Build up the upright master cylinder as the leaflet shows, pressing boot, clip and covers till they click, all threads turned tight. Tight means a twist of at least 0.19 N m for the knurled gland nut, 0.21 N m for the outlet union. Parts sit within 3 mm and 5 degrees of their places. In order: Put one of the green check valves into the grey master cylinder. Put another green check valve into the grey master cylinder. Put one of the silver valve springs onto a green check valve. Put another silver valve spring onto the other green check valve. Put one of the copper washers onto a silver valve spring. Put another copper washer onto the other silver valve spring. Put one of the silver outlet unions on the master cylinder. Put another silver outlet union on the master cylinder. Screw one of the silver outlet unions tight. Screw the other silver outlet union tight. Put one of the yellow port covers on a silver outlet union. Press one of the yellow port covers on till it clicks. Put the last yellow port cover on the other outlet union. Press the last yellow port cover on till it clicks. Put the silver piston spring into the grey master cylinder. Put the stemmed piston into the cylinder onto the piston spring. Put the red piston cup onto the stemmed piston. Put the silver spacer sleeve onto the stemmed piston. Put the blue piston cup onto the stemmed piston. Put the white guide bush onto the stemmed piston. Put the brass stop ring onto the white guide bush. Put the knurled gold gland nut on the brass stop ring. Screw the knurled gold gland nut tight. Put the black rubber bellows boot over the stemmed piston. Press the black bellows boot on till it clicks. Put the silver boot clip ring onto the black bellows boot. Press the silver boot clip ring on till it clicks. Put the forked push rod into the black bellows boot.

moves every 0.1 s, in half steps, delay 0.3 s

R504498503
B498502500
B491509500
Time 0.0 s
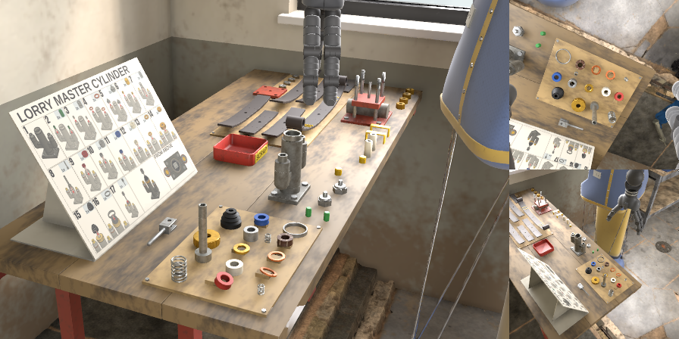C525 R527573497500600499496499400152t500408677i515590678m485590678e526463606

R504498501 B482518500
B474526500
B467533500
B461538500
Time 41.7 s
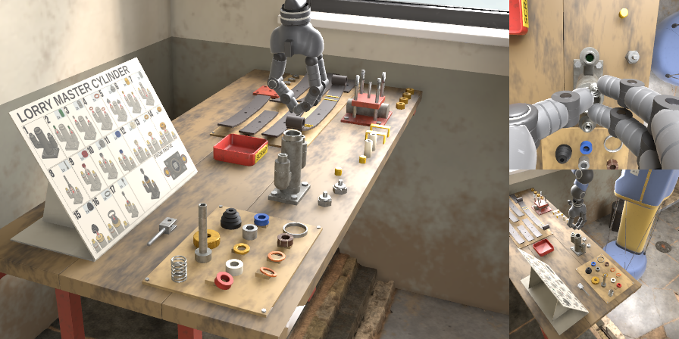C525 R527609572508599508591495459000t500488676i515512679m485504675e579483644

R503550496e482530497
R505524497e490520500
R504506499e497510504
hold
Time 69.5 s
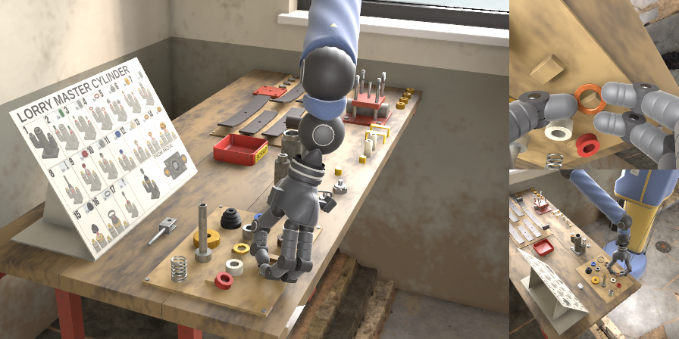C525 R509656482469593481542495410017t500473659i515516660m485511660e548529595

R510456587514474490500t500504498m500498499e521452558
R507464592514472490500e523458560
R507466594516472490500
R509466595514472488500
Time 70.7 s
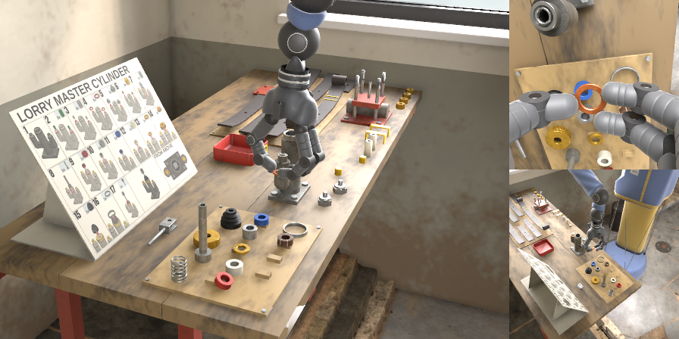C525 R516631533493600494584503446017t500474659i515516660m485511660e563501628

R505504533505492497500
R503506517
Rm500499500
hold
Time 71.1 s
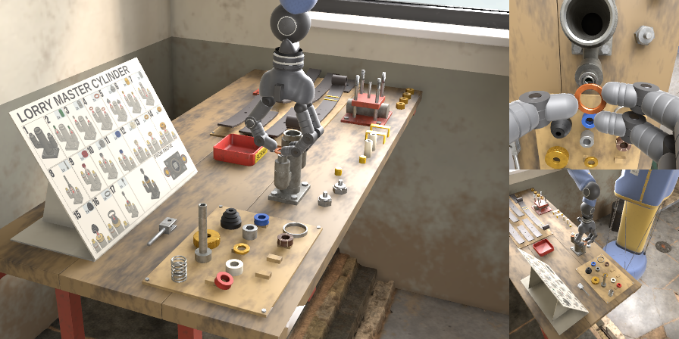C525 R518628549499600499591500459017t500474659i515516660m485511660e568496635

hold
hold
R504502499
R504504499
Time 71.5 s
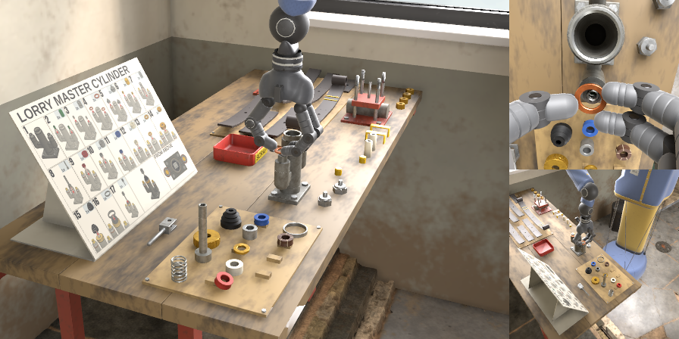C525 R518629551500600500592500460017t500474659i515516660m485511660e568496636

R504504499
R502502498
R502502498
R502502498
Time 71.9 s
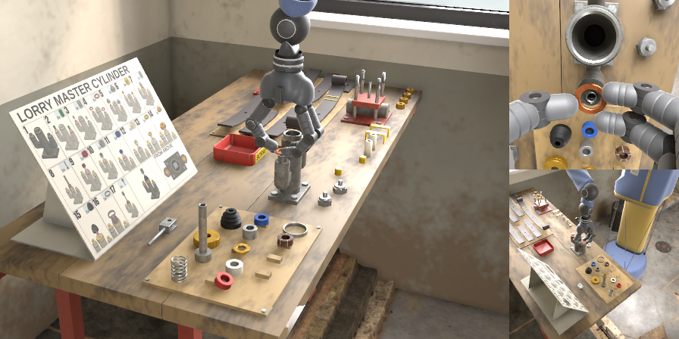C525 R518629551500600500592500460017t500474659i515516660m485511661e568497636

R502502498
R500504498
R502498498
R502496498m500498499
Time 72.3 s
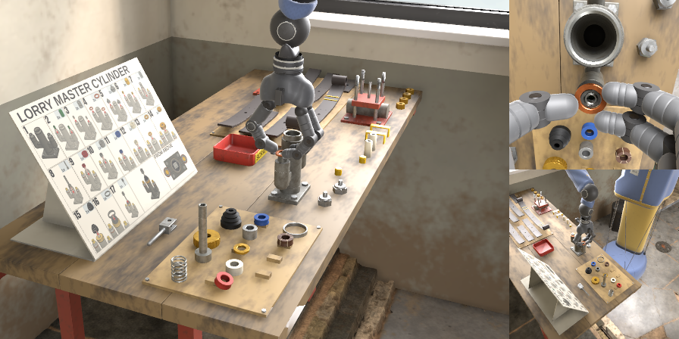C525 R518630551500600500592500460017t500474659i515516660m485511661e568497636

hold
hold
hold
hold
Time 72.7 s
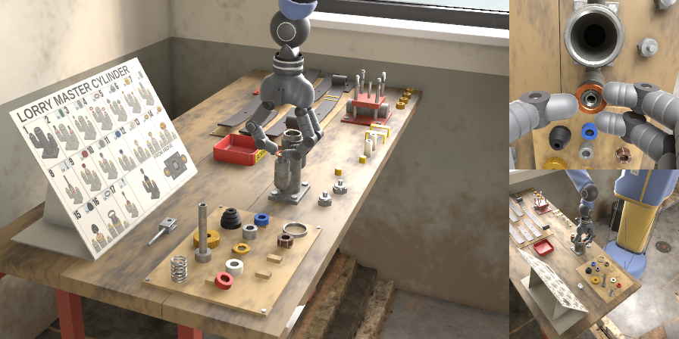C525 R518631551500600500592500460017t500474659i515516660m485511660e568498636

R503496496
R503494496
R502490498
R502492498503500505500m500499500
R503494496505500507500
R503498496
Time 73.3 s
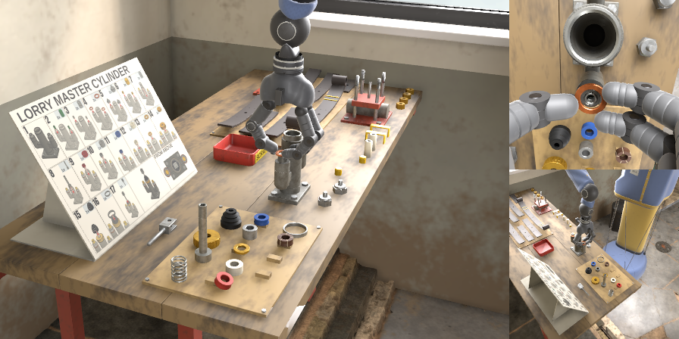C525 R518630551500600500592500460017t500474659i515516660m485511660e568497636

R503500496502500502500
R502502498
R502502498
R502502498
